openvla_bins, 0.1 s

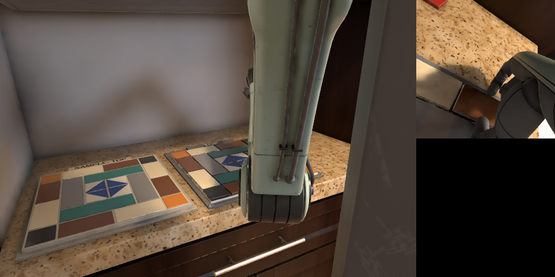R 224 60 811, -11 94 33, 94 -1 33, 26, tips 21 25 129, 22 86 131, 8 54 76, -14 52 68. Base. Camera 341, -3 -95 -32

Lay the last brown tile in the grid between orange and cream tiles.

128 129 128 132 131 120 24 127 124 129 127 132 129 128 128 128 128 128 128 128 128 128
